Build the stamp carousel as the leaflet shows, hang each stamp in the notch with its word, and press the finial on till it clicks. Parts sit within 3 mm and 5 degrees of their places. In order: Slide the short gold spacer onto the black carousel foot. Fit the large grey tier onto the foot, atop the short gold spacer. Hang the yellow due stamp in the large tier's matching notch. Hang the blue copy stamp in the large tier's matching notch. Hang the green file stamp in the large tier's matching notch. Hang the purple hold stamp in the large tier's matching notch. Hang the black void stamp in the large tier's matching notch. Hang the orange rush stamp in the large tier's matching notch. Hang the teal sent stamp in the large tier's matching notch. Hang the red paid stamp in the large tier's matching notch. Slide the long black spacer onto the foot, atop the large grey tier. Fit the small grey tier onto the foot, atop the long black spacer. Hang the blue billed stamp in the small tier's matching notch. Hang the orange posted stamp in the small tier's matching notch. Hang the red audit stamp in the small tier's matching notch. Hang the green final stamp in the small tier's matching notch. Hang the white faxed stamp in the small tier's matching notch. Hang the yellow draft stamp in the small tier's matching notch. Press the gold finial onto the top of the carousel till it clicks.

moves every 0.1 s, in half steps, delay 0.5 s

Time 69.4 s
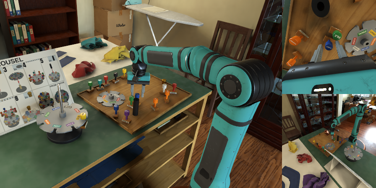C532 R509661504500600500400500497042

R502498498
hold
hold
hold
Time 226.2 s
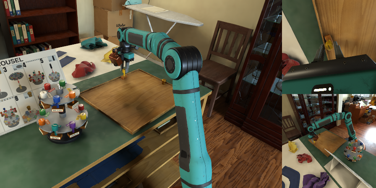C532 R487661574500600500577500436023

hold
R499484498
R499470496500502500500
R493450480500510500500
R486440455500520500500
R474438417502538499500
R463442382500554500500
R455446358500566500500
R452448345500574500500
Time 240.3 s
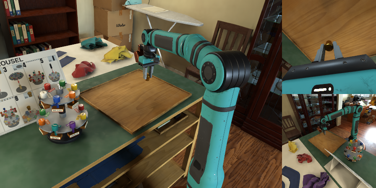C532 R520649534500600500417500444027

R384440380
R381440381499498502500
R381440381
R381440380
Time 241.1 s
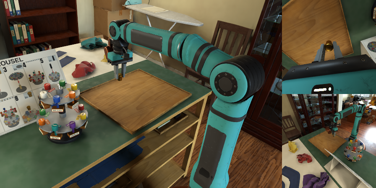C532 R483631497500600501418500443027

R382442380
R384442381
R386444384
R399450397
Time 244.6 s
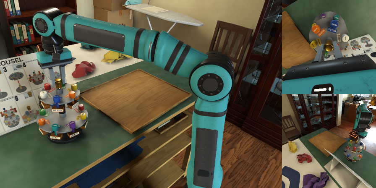C532 R430614443500600500419500441027

R502514501
R502506501
R502500501
R503494500
R503492500
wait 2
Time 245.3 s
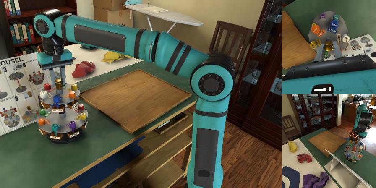C532 R430614443499600500419500441027

hold
R503492500500500500515
hold
hold
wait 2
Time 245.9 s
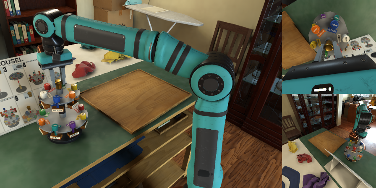C532 R430614443500600500419500441027

hold
R503484500
R502466501
R502432501
R504402501500500500528
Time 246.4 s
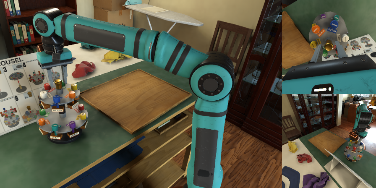C532 R430614443500600500419500441042

R504380501
R506374499
R503394500
R503420500
R503454500
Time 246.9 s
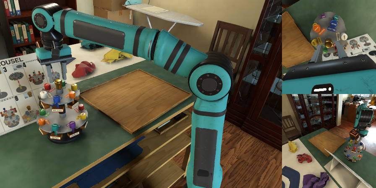C532 R430608443500600500419500441042

hold
hold
hold
hold
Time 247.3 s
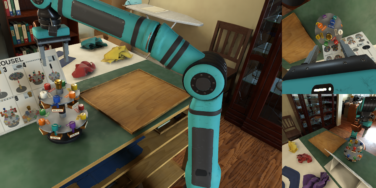C532 R430590443500600500419500441070

hold
hold
R503496500
hold
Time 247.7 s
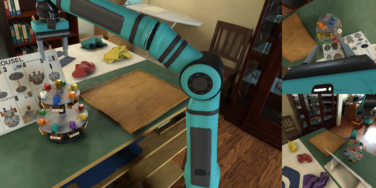C532 R430586443500600500419500441070

hold
hold
hold
hold
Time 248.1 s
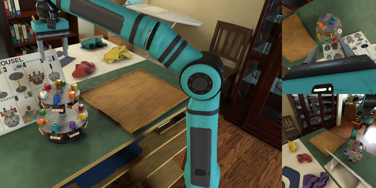C532 R430586443500600500419500441070

hold
hold
hold
hold
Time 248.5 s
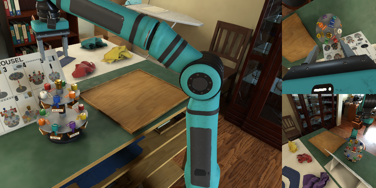C532 R430586443500600500419500441070

done
